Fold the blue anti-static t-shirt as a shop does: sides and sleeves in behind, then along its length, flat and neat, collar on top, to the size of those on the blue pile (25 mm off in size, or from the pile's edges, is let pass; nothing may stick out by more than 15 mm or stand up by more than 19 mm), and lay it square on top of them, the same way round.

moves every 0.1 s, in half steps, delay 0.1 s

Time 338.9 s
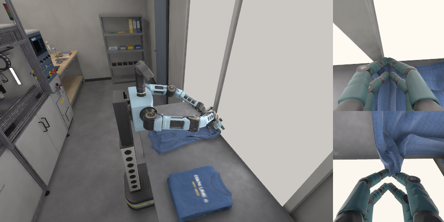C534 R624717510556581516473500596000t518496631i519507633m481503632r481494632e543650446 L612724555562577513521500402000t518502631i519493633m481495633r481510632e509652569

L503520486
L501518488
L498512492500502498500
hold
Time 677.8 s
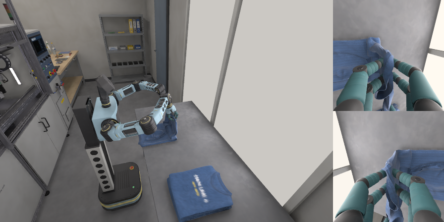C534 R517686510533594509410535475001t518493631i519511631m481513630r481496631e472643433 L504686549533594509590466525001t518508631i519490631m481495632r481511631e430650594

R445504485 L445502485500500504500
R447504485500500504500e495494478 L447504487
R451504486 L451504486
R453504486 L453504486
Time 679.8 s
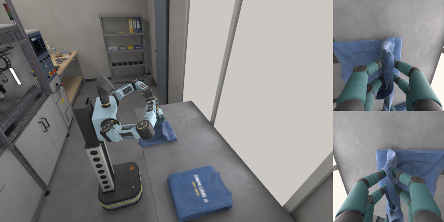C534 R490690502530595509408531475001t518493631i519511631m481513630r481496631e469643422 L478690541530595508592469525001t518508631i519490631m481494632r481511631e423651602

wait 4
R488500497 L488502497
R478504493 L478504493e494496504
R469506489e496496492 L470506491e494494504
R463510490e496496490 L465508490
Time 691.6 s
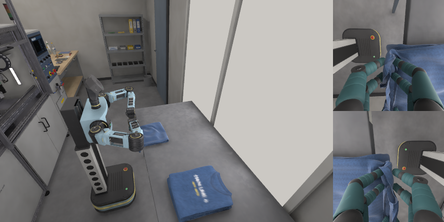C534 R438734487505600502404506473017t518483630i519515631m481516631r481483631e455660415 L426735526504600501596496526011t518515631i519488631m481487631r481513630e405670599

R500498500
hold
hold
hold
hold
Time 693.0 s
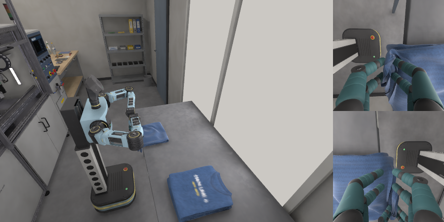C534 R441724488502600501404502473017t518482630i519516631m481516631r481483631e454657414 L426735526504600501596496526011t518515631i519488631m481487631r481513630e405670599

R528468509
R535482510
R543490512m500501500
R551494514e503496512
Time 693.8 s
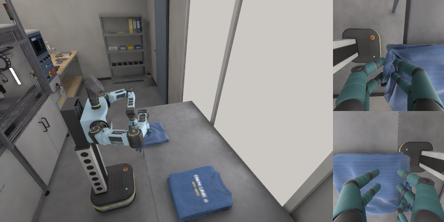C534 R457718492499600500404499473036t518474630i519526631m481526631r481474631e455654416 L426735526504600501596496526011t518515631i519488631m481487631r481513630e405670599

R565500519
R563504517
R561510517
R561514517
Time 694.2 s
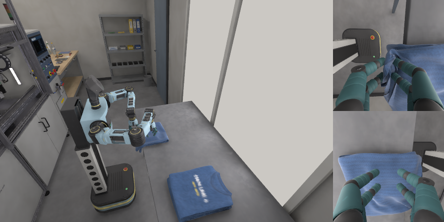C534 R469718496499600500404499473036t518474630i519526631m481526631r481474631e456655420 L426735526504600501596496526011t518515631i519488631m481487631r481513630e405670599

R561520517
R559524517e506508532
R555526517e506508536
R549528516e506514536
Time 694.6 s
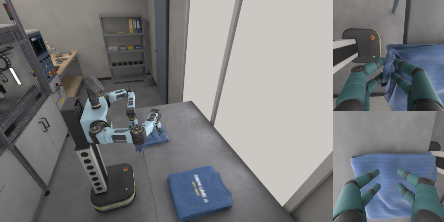C534 R480722499499600500404499473036t518474630i519526631m481526631r481474631e457658426 L426735526504600501596496526011t518515631i519488631m481487631r481513630e405670599

R543530514
R537530512
R533534510
R526536509
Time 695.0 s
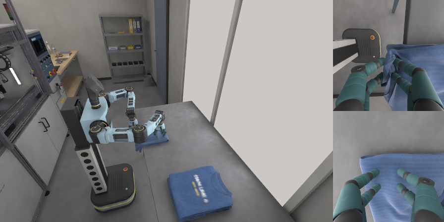C534 R488727501499600500404499473036t518474630i519526631m481526631r481474631e458660431 L426735526504600501596496526011t518515631i519488631m481487631r481513630e405670599

R516538507
R508538504
R502536500
R500532500
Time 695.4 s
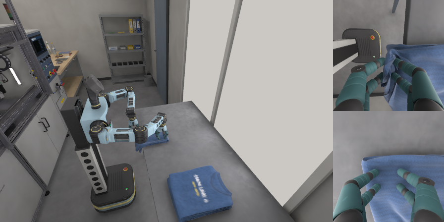C534 R491734502499600500404499473036t518474630i519526631m481526631r481474631e458664435 L426735526504600501596496526011t518515631i519488631m481487631r481513630e405670599

R498520500
R498512498t500500501r500499501
hold
hold
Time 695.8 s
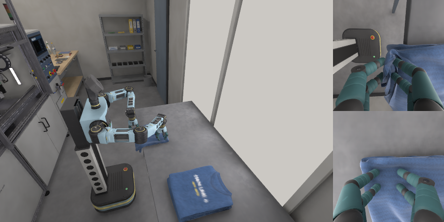C534 R491736503500600500404500473036t518474631i519526631m481526631r481474631e458666435 L426735526504600501596496526011t518515631i519488631m481487631r481513630e405670599

Ri500500501
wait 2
L500498500
Rm500501501r500498501 L500498500500500498500
L500496500
L500496498502500498500
Ri500499501
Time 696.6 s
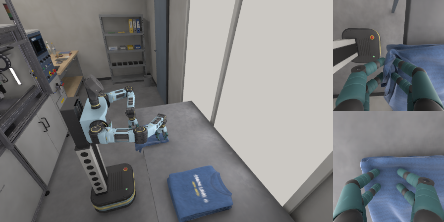C534 R491736503500600500404500473036t518474631i519526631m481526631r481475631e458666435 L426734526505600501596495526011t518515631i519488631m481487631r481513630e405670599

Ri500499500 L500498498502500498500
L500498500
hold
L502498500500498498500
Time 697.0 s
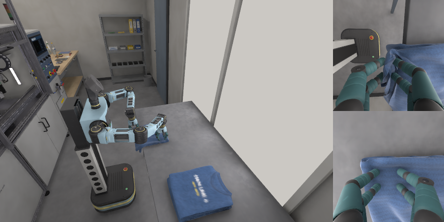C534 R491736503500600500404500473035t518474631i519526631m481526631r481474631e458666435 L426734526506600502596494526011t518515631i519488631m481487631r481513630e406670599

L502498500
Rt501499500r500497500
L500498500
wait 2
Rt500499501
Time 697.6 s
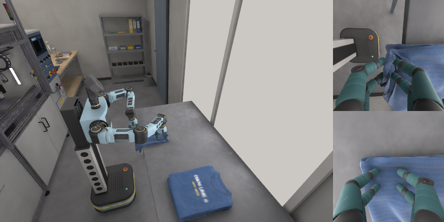C534 R491736503500600500404500473036t519474631i519526631m481526631r481474631e458666435 L426734526506600501596493527011t518515631i519488631m481487631r481513630e405670599

hold
Rr500498501
L500498500
Rt499499500 L500492500
L502484500500500502500
L502476500500502504500
L504472502498502506500
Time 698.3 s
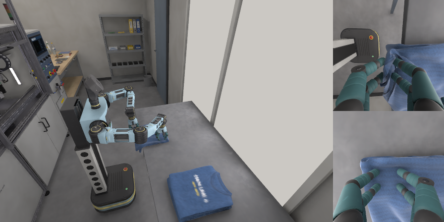C534 R491736503500600500404500473036t518474631i519526631m481526631r481474631e458666435 L426732526506600502596494527011t518515631i519488631m481487631r481513630e405669599

L504470502498500506500
Ri500500501r500497501 L506468504
Rm500502500 L506466504500500504500
Rt500499500 L506466504500500504500
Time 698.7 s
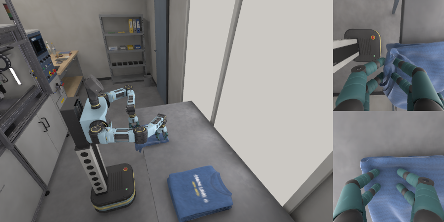C534 R491736503500600500404500473036t518474631i519526631m481526631r481474631e458666435 L427727527503600501596497527011t518515631i519488631m481487631r481513630e405667599

L508468504498500504500
L508470504
L508474504
Rt501500500 L504480504500500502500
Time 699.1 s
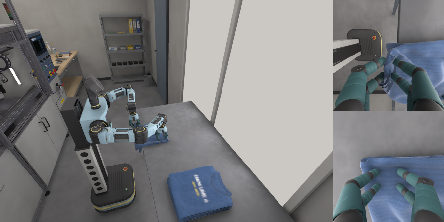C534 R491736503500600500404500473036t518474631i519526632m481526631r481474631e458666435 L428721527501600500596499527011t518515631i519488631m481487631r481513630e405664600

L504488502500500502500
Ri500500499
hold
hold
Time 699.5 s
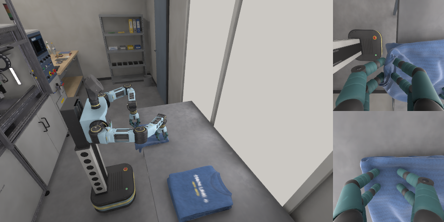C534 R491736503500600500404500473036t519474631i519526631m481526631r481474631e458666435 L429719528500600500596500527011t518515631i519488631m481487631r481513630e404663600

Rm500501501
Ri500500501
Rt500499501 L498502498t500502500i500498500m500498500r500502500
L498508498500500498500t500509500i500490501m500490501r500510501
L498514498t500516500i500482501m500483501r500517501
Rt499499500 L496518496502500496500t500515500i500482500m500483500r500517500
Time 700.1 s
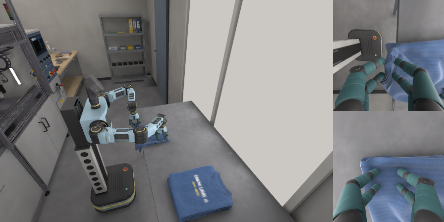C534 R491736503500600500404500473036t519474631i519526631m481526631r481474631e458666435 L429720528501600500596499527021t518520631i519483631m481482631r481518631e404664600

L496520496502500496500r500512500
L496522494502500494500
L496524496m500497500
Rm500502501 L494524496502500494500
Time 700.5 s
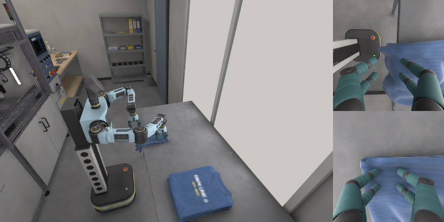C534 R491736503500600500404500473036t518474631i519526631m481526631r481474631e458666435 L428723527503600501596497527048t518532631i519468631m481468631r481532631e405665600

Rt500499500 L494524496502500494500
L494526496502500494500
L494526496502500494500
L494524496502500492500
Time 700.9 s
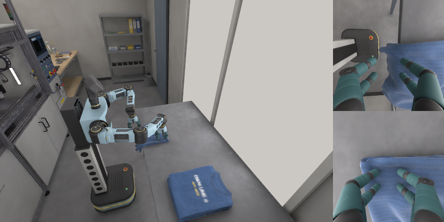C534 R491736503500600500404500473036t518474631i519526631m481526631r481474631e458666435 L427728527507600502596493527049t518532631i519467631m481467631r481533631e405667599

L494522496502500492500
L494522496502500492500
Rt501499501 L494520496502500494500
Rm500502500 L494518498502500496500
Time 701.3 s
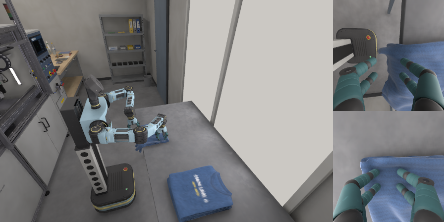C534 R491736503500600500404500473036t518474631i519526631m481526631r481474631e458666435 L426732526511599503596488527049t518532631i519467631m481467631r481533631e405669599

L496512498
hold
Rt500499500 L500502498500500498500
hold
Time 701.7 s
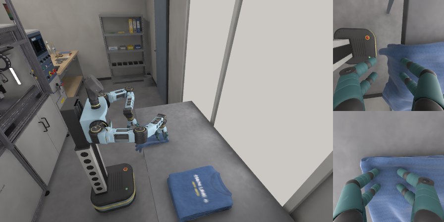C534 R491736503500600500404500473036t519474631i519526631m481526631r481474631e458666435 L426734526513599504595487527049t518532631i519467631m481467631r481533631e406670599

hold
hold
L500498500e502490498
L504488502500500502500
L508476504500500504500
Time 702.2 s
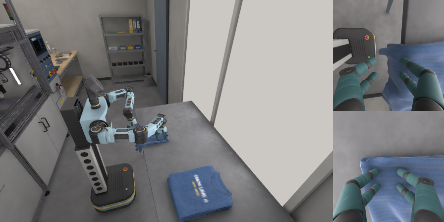C534 R491736503500600500404500473036t519474631i519526631m481526631r481474631e458666435 L426734526513599503595486527049t518532631i519467631m481467631r481533631e406670598

L514466505498500506500
L518462505498500506500
Rt499499500 L524464507498500506500
L528468509498500506500
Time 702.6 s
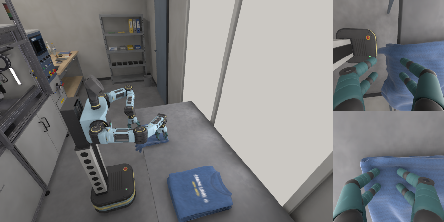C534 R491736503500600500404500473036t519474631i519526631m481526631r481474631e458666435 L428729527511599503596489527049t518533631i519467631m481467631r481533631e405667599

L537474510498500506500
Rr500496501 L543478512498500506500
L551480516498500506500
Rt500499500 L557482517498500506500
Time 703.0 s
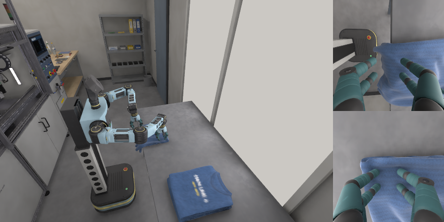C534 R491736503500600500404500473036t518474631i519526631m481526631r481474631e458666435 L433724529507600502596493527049t518533631i519467631m481467631r481533631e405665600

Rm500501501 L563484519498500506500
R500508498 L567486521498500506500
Rt501499500 L569490521498500506500
L567494523
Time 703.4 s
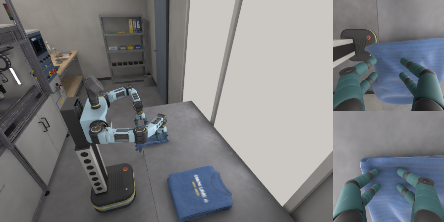C534 R491736503500600500404500473036t518474631i519526631m481526631r481474631e458666435 L444721532502600500596498527049t518533631i519467631m481467631r481533631e406664598

L567500521500500502500
R498508498t500499501 L567504523
Rr500497500 L567510523
L567516523
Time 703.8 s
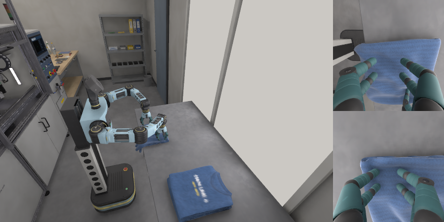C534 R491736503500600500404500473036t519474631i519526631m481526631r481474631e458666435 L456721536499600500596501527049t518533631i519467631m481467631r481533631e409664596

L565520521
L561522519
L553524517
L545526516
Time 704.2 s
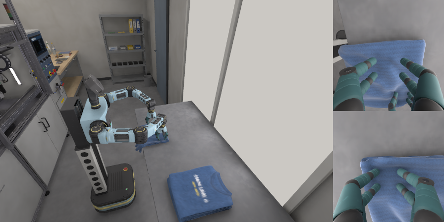C534 R491736503500600500404500473036t519474631i519526631m481526631r481474631e458666435 L468724540499600500596501527049t518533631i519467631m481467631r481533631e412666592

Rr500497501 L537530514
L531536513
L522540507
L512542503
